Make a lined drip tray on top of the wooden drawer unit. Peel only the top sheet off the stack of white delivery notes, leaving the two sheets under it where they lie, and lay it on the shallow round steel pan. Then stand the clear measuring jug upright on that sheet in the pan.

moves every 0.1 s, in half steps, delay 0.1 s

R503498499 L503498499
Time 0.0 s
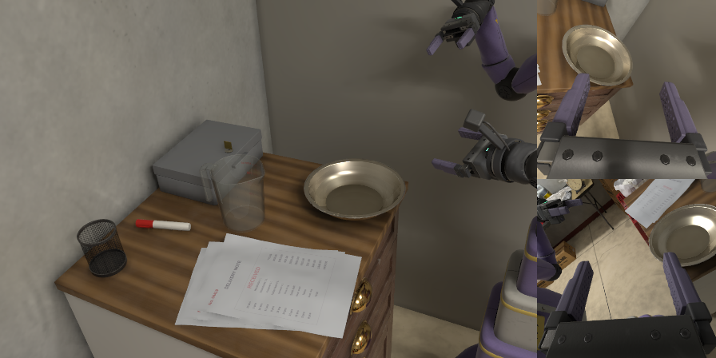C534 R590614532439526425435539566068e643650554 L571625449448526581571461558068e631656414

L504500500
L504504500
Re492504505 L502508501e499508497
R503498502e489506510 L502514501e496514495
Re486506512 L503518499e498520496
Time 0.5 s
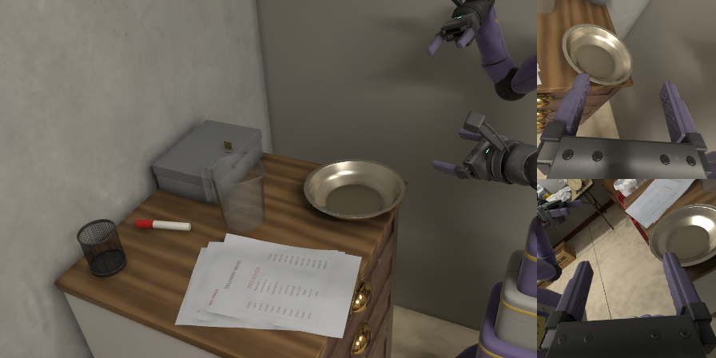C534 R591614531439526425435539566068e642651555 L571626449448526581571461558068e631658414

Re484508511 L503520499e498522499
Re484508511 L504526500e498526499
Re482508515 L504530500e498530499
Re479508515 L502532501e498532499
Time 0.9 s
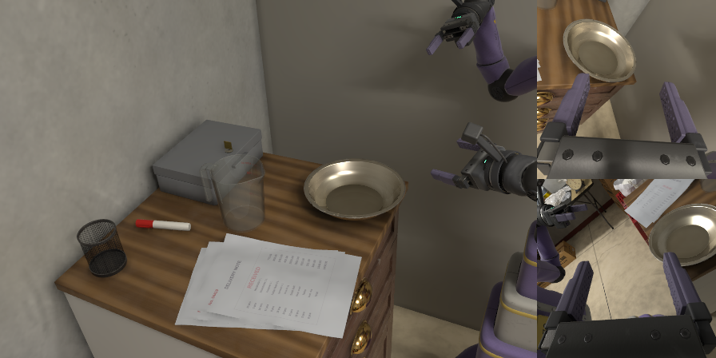C534 R590614532439527425436539566068e638653558 L571632449448526581571461558068e632664414

R504496500e479508515 L502534501e498534499
Re479508515 L503538499e498536499
R503498499e479508515 L503540499e500538500
Re480508514 L503540499e500540500
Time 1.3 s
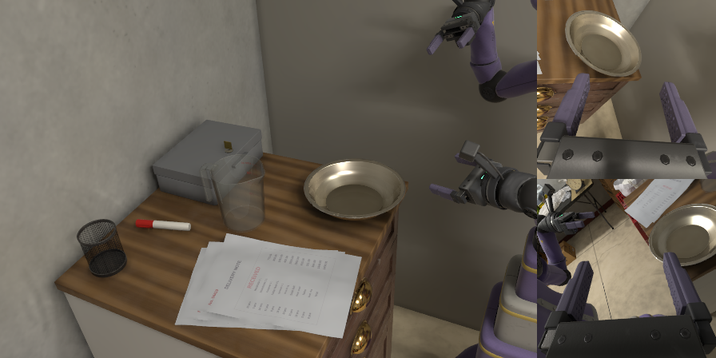C534 R591613532439527425436539566068e633654561 L571641449448526581571461558068e632672414

Re480508514 L504540500e499540502
Re481506512 L504542500e499540502
Re481506512 L502542501e500540500
Re482506510 L503540499e498540499
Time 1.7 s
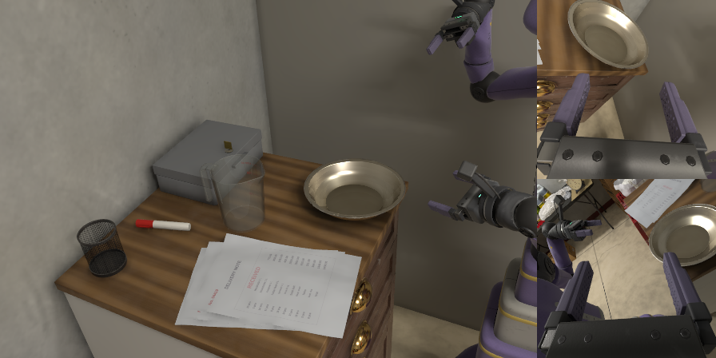C534 R590613532439527425436539566068e629655564 L571650449448526581571461558068e633681415

Re483506509 L503538499e497538498
Re483506509 L503536499e497538498
R503500499e484506507 L504534500e495536497
Re487506506 L504530500e497532498
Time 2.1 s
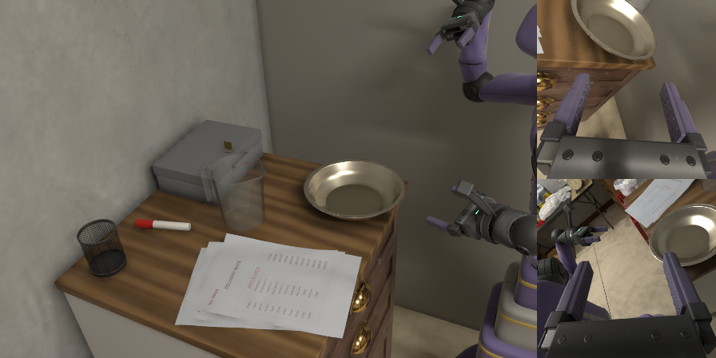C534 R590613532439527425436539566068e625656566 L571659449448526581571461558068e632690415

Re491504504 L503526499e497528498
R504500500e493504503 L503524499e497524501
Re495504501 L502520501e497520501
L502516501e498514499
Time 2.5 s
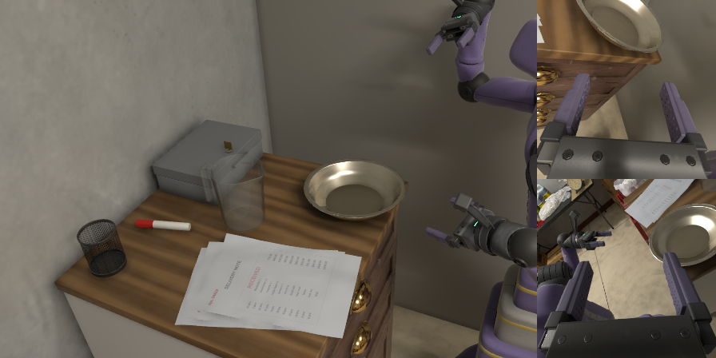C534 R590613532439527425436539566068e624656567 L571665449448526581571461558068e632695415

L503510499e500510500
L503506499e498506499
L504502500
hold
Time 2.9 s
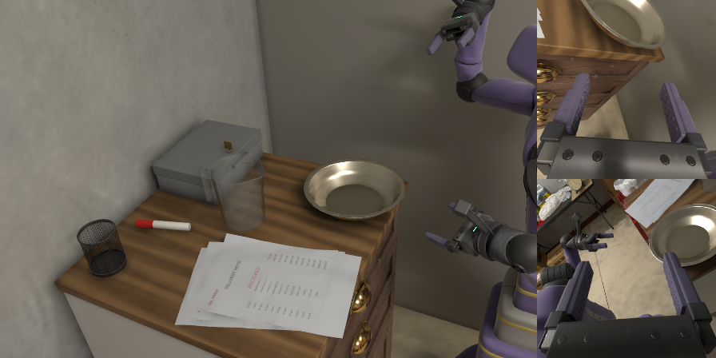C534 R591613532439526425436539566068e623656567 L571667449448526581571461558068e633697415

hold
L496504500495500501497
L487510499489498503490
L476516497484498504500
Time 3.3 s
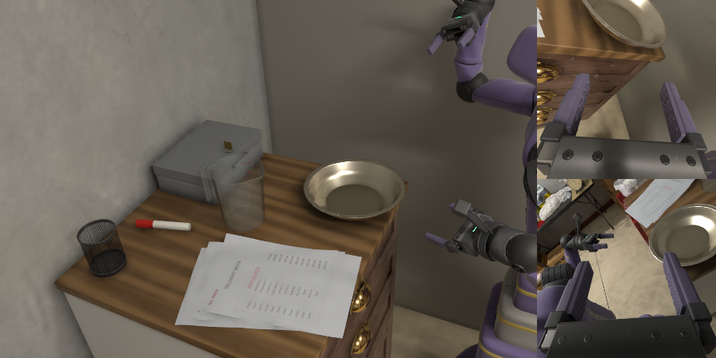C534 R591613532439526425436539566068e623656567 L570668449447528580571463560068e632696414

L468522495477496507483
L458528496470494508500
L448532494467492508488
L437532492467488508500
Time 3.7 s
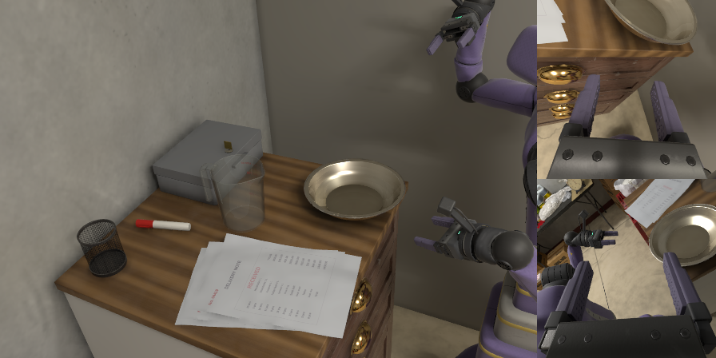C534 R591614532439526425436539566068e623656567 L561674448443540572571479567042e626694410

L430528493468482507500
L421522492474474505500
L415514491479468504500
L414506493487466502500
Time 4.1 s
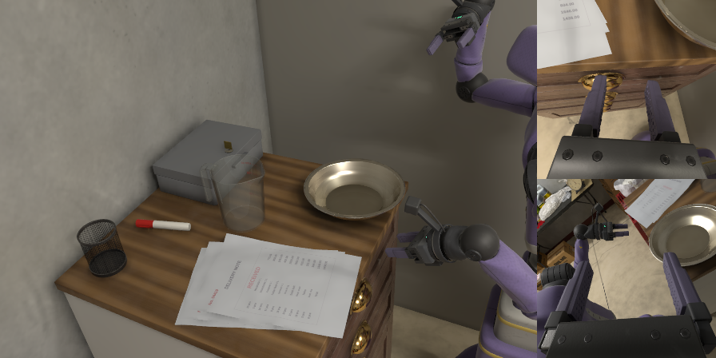C534 R590614532439526425436539566068e623656567 L544680447433552553560497580037e615690406

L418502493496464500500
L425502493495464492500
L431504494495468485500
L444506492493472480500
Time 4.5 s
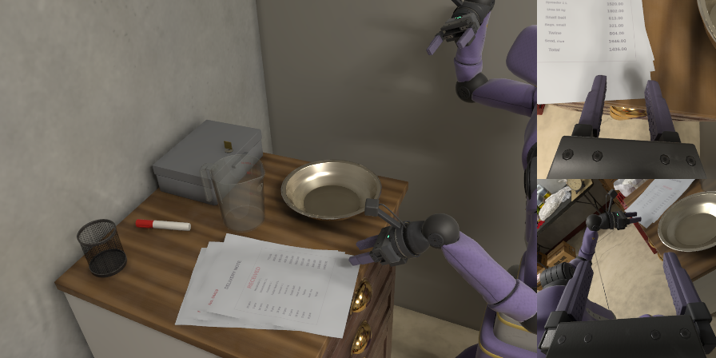C534 R590614532439526425436539566068e623656567 L525682445425558531538499593037e600682406

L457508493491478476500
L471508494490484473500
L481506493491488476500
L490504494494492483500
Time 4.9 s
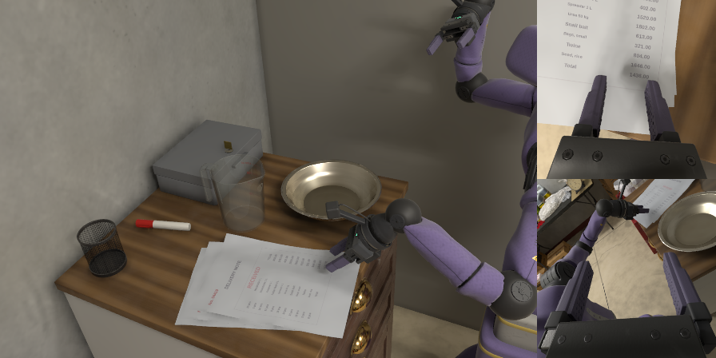C534 R590614532439526425436539566068e623656567 L516684444432572518525499597037e591673406

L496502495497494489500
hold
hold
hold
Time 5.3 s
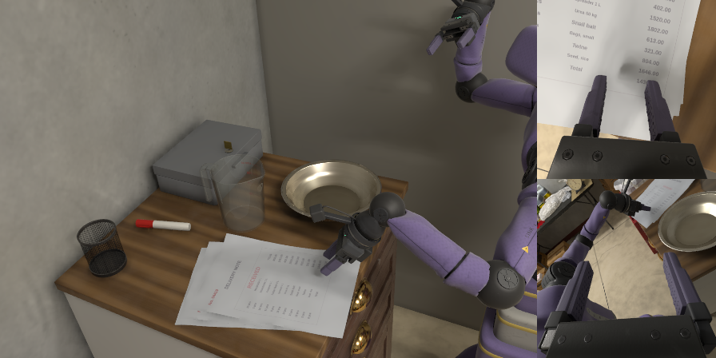C534 R590614532439526425436539566068e623656567 L514685443439578512520500598037e586669408

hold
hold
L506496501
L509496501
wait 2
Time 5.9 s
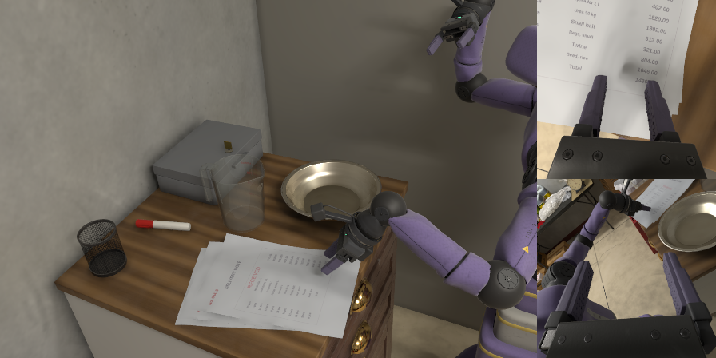C534 R590614532439526425436539566068e623656567 L515684443439578512520500598037e587669408

hold
L503504499
L503514499
L503522499501500498500
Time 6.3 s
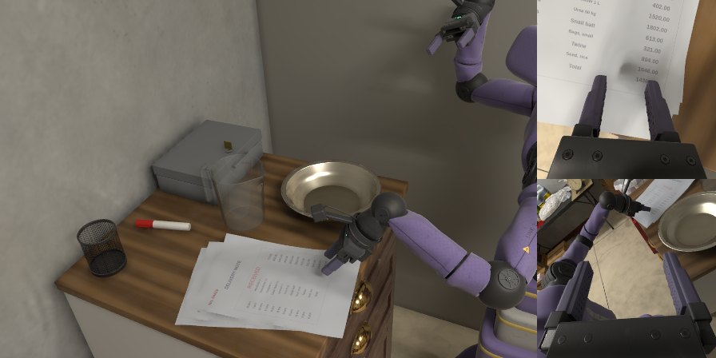C534 R590614532439526425436539566068e623656567 L515686443439578512520500598037e587670408

L504524500
L504524500
L503522499
L503518499
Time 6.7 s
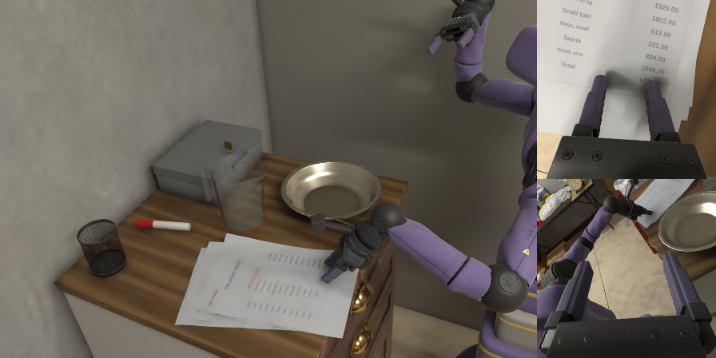C534 R591613532439526425436539566068e623656567 L514691443439578513520500598037e588672408

hold
L503512499
L503508499
L503506499
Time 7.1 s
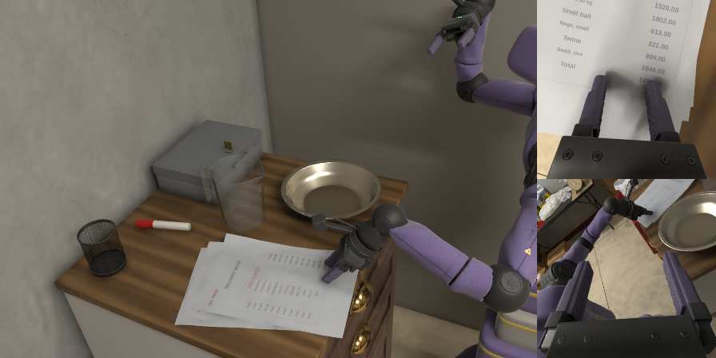C534 R591614532439526425436539566068e623656567 L514691443438578513520500598037e588672408

hold
L503504499
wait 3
L503504499499500497491
hold
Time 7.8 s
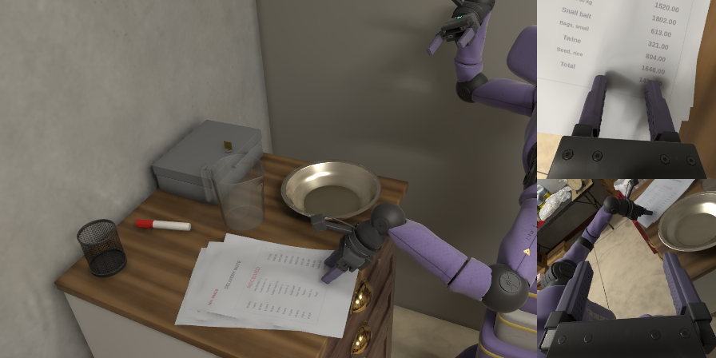C534 R591614532439526425436539566068e623656567 L514691443439578513520500598037e588672408

L504502500500500500500
hold
L503504499500500500491
hold
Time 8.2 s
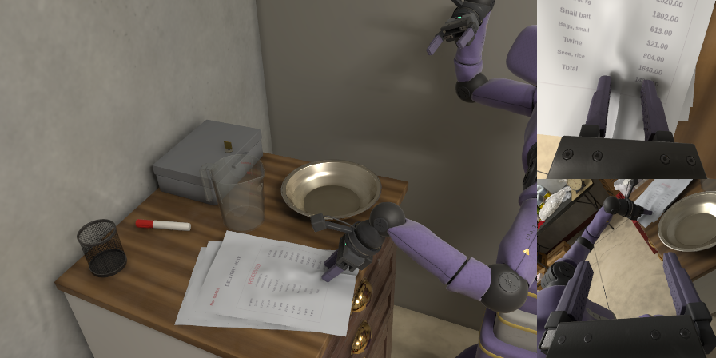C534 R590614532439526425436539566068e623656567 L514691444439578513520500598020e588672408

L505504499501500498492
hold
L503504499498500499494
hold
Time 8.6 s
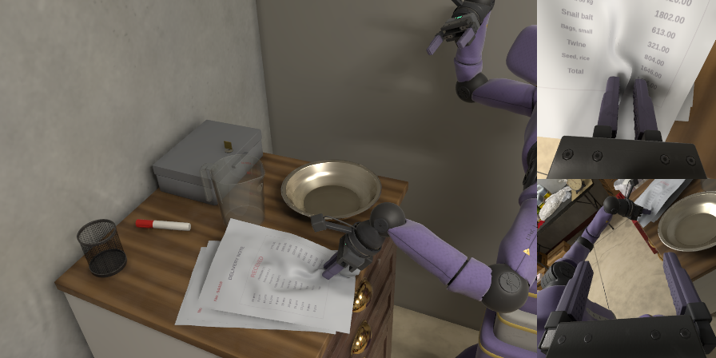C534 R591614532439526425436539566068e623656567 L514691444439578513520500598007e588672408

L504504498500500500497
hold
L504504498499500497500
L503504499499500497497
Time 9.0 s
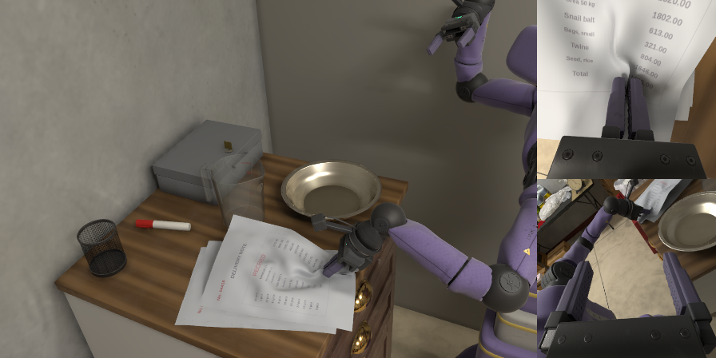C534 R591614532439526425436539566068e623656567 L514691444439578513520500598003e588672408

hold
hold
hold
L504490498
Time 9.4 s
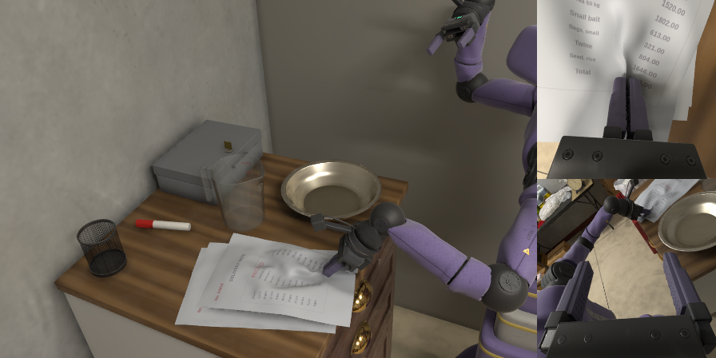C534 R591614532439526425436539566068e623656567 L514691444439578513520500598002e588672408

L504478498
L503466499499500502500
L507458500
L511444502501500505500
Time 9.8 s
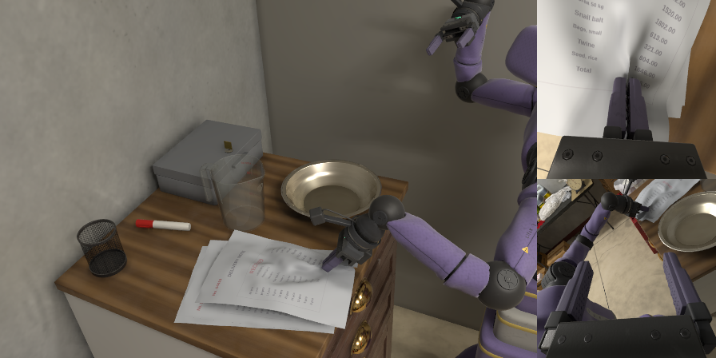C534 R590614532439526425436539566068e623656567 L515684443439578512520500598002e586669408

L511432502503500507500
L511424502503500507500
L512420503502500508500
L512424503502500508500
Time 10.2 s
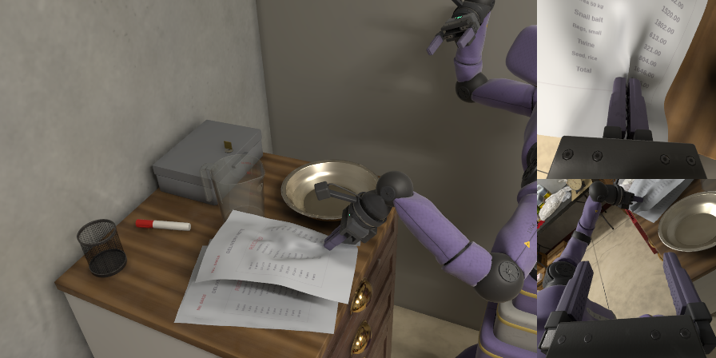C534 R590614532439526425436539566068e623656567 L516668444435575514520500598002e584663408

L511430502500500507500
L511448502501500505500
L508466502
L504482500501500503500
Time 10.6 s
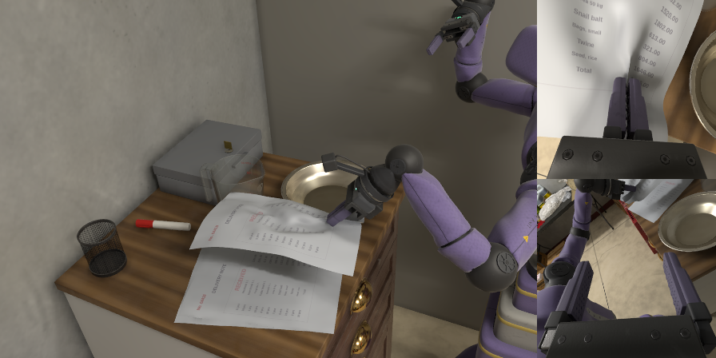C534 R590614532439526425436539566068e623656567 L518656444432572514520500598002e581659409

hold
hold
hold
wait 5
L507488500501500503500
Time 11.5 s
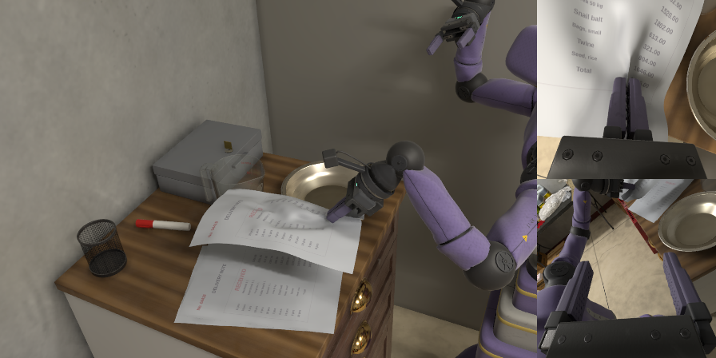C534 R590614532439526425436539566068e623656567 L518656444432572514520500598002e581659409

L513474501500502504500
L524460514500508507500
L533456531502514508500
L541472557502522504500e487494513
